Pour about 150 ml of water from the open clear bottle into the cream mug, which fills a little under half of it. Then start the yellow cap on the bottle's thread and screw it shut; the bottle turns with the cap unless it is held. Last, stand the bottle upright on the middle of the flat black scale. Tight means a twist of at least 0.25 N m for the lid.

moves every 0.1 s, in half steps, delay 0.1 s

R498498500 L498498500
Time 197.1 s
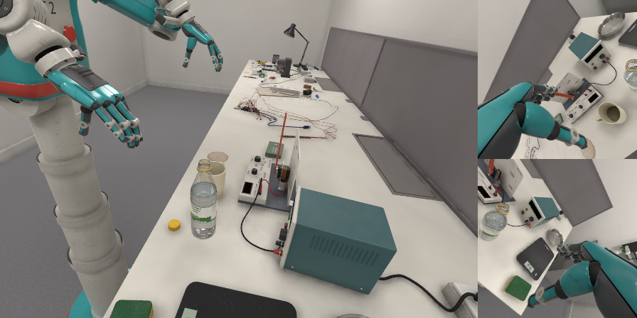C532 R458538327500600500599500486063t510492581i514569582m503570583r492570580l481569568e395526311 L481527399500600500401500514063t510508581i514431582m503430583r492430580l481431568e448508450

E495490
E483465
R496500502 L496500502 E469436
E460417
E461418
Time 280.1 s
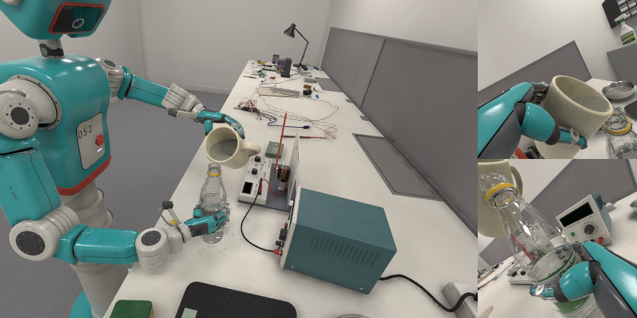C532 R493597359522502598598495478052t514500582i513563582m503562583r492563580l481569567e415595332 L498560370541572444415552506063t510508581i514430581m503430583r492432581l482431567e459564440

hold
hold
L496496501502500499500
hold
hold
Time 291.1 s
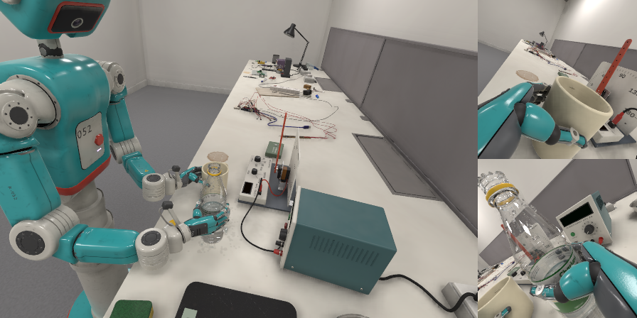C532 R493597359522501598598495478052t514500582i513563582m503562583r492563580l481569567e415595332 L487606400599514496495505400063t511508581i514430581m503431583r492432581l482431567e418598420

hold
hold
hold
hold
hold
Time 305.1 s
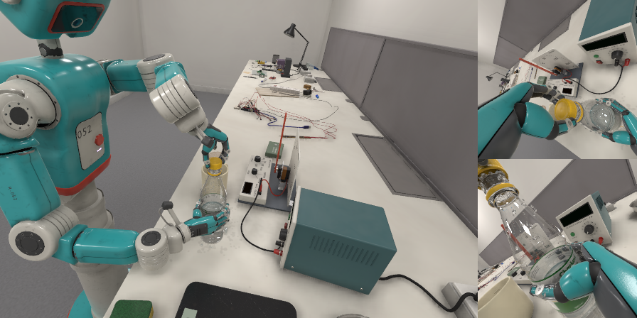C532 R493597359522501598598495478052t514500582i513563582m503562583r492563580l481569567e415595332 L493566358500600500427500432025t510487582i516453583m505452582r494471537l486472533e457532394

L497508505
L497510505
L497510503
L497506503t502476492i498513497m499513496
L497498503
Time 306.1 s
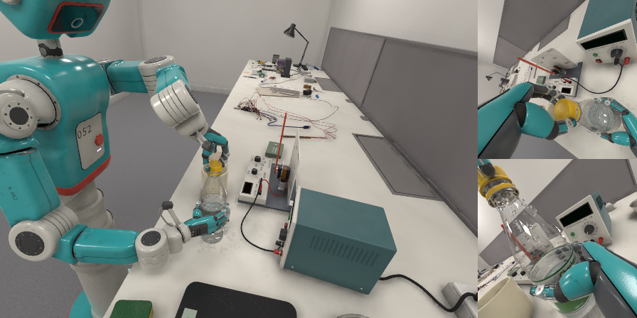C532 R493597359522501598598495478052t514500582i513563582m503562583r492563580l481569567e415595332 L493568358500600500427500432024t510487582i516453583m504453583r494471537l486472533e458533394

hold
hold
L497500503500506500500
L497500503500540500500
L497502503500576500500
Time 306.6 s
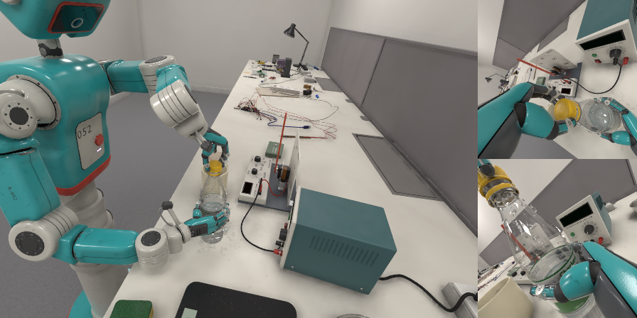C532 R493597359522501598598495478052t514500582i513563582m503562583r492563580l481569567e415595332 L493568358500600500424500435024t511487582i516453583m504453583r494471537l486472533e458533394

L497502503498594501500
L497500503498598501500
L498500501500600500500t500477492i498513496
L498500501500598500500
L496500501500598500500
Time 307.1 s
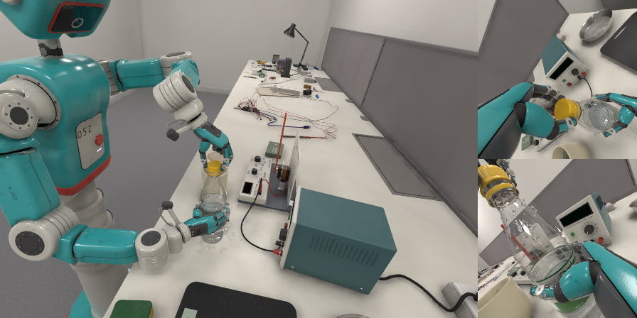C532 R493597359522501598597495478052t514500582i513563582m503562583r492563580l481569567e415595332 L493568358500600500401500516024t511487582i516453583m504453583r494471537l486472533e464532412

L496502501500598500500
L497502503500598500500
L497500503500598500500
L497502503500598500500
R498498501 L498502501500598500500
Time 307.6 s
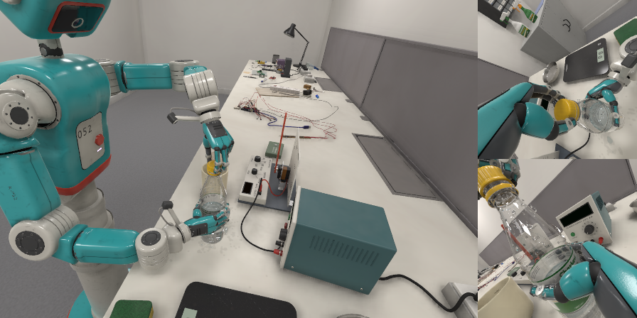C532 R493597359522501598597495478052t514500582i513563582m503562583r492563580l481569567e415595332 L493568358500600500450500587024t511487582i516453583m503453583r494471537l486472533e466538423

L496502501500600500500
L496502501500600500500
L496500501502600499500t499476493
L494500502502592499500
L490502503500556500500
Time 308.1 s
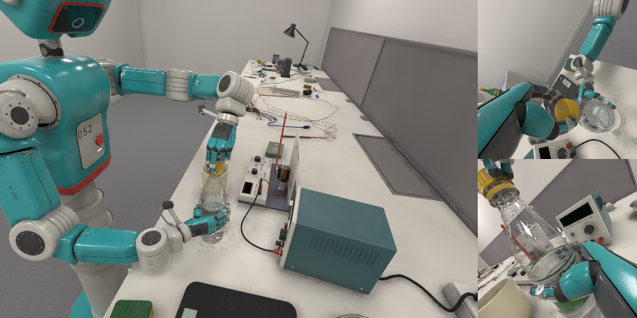C532 R493597359522502598597495478052t514501582i513564582m503562583r491563580l481569567e415595332 L493568357500600500536500593024t511488582i516453583m504454583r494471537l486472533e465542412

L488502503500520500500
hold
hold
hold
hold
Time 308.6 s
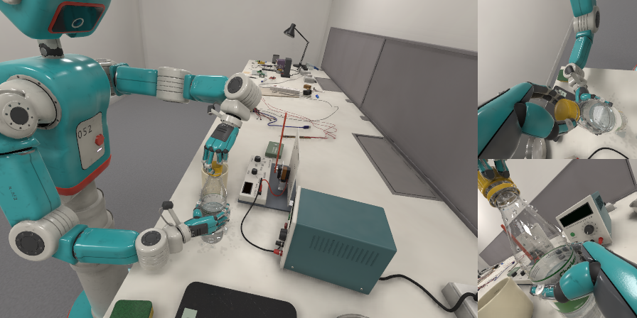C532 R493597359522501598598495478052t514501582i513564582m503562583r491563580l481569567e415595332 L493568357500600500551500586024t510488582i516454583m504454583r494471537l486472533e463540402

hold
hold
L495500506500498500500t499478493i499510497m500510496
L495500506500494500500t499490498i500505499m500505499
L493500506502490499500t500501500i500499500m500499500
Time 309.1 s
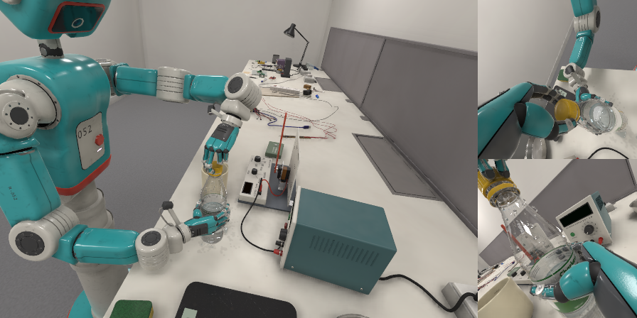C532 R493597359522501598598495478052t514501582i513564582m503562583r491563580l481569567e415595332 L493568357500600499550501586025t510488582i516454583m504453583r494471537l486472533e463540402

L493500506502482499500t500503500i499497500m500498500
L495500506502458499500t500504500i499495500m500496500e513506557
L495500506500434500500t500506500i499492500m500492500r500500501l500500501
L493500506500416500500t500504500i500494500m500494500r500502504l500501503
L495500504500404500500t500501500i500497500r500501503
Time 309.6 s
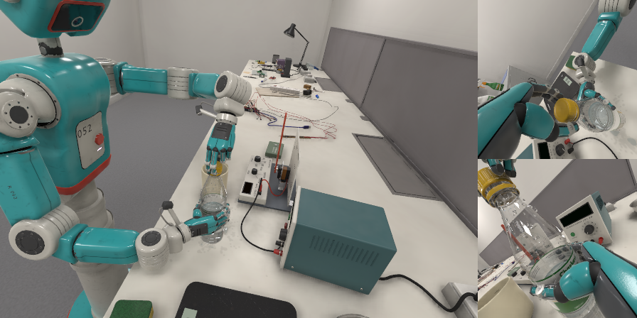C532 R493597359522501598598495478052t514501582i513564582m503562583r491563580l481569567e415595332 L493568358500600501515499599037t510494582i516447583m504447583r494471537l486472534e466541414

L494498502498398501500r500501504l500501504
L494498500498394501500t500498500r500501503l500500502
L496498499498394501500r500501503l500501503
L496498499500394500500
L498498501500392500500e493470456
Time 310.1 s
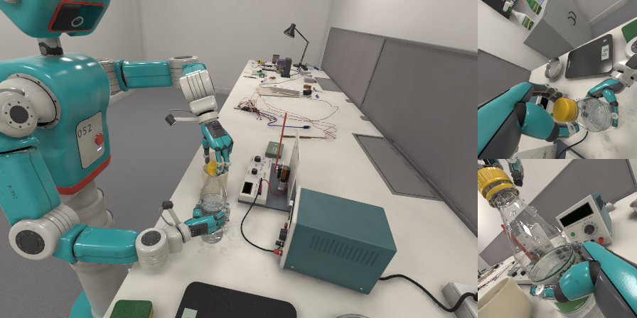C532 R493597359522502598598495478052t514501582i513564582m503562583r491563580l481569567e415595332 L492568358500600501429499571038t510493582i516445583m504445583r494474543l486474538e466536423

L498498501498392499500
L498498501498392499500
L498498501500392500500l501500500
Rt500545485i501472497r501493500 L497500503500414500500
L495500504499454498500m501501500
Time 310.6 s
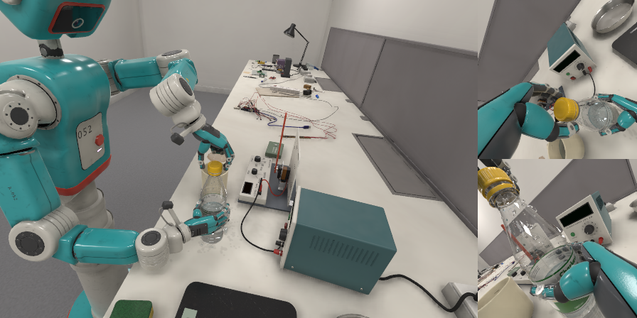C532 R493597359522501598598495478052t514501582i513564582m503562583r492563580l481569567e415595332 L493568358500600500402500482038t510493582i516445583m504445583r494474543l486474539e463531408

hold
hold
hold
L499498502500504500500t500497500i500503500m500504500
L499498502500506500500t500493500i500508500m500507500
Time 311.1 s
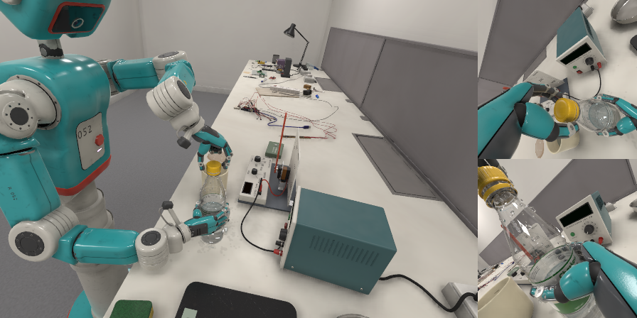C532 R493597359522501598598496478052t513500582i514562582m503561583r492563580l481569567e415595332 L492568358500600500405500470037t510493582i516445583m505446583r494474543l486474539e462532405

L499498502500508500500t500490499i500505500m499505499
L497500503500510500500t500496500i500504500m500505500
L497500503500516500500m500502499
L497498503498526501500t501484496i499510498m500509497r500500499l500500499
L499500502498552501500t502471489i498516495m499514494r500500498l500500498
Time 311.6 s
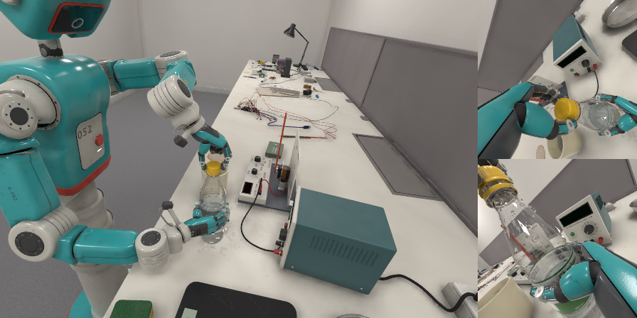C532 R493597359522501598598496478052t513500582i514562582m503561583r492563580l481569567e415595332 L492568358500600500402500481028t511489583i516451583m504452583r494474543l486474539e463532406

Rt501546486i499474498 L499500502500576500500t503466484i498519494m499516493
L497498503500586500500i498518494r500500498
L497498503500588500500t501474491i499515496m501513496r500500498l501500498
L497500503500588500500t500476491i499515496
L499500502500588500500t499476491r500500498e502516535
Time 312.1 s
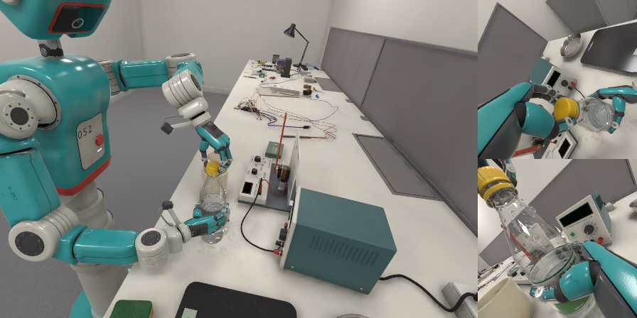C532 R493597359522501598598495478052t513500582i514562582m503561583r492563580l481569567e415595332 L492568358500600500413500549024t512486582i516452583m503453582r494474540l486474537e465534419

L498500501500588500500l500500498
L498500501500586500500
L497498503500568500500
L497498503499550498500
L496500501499540498500
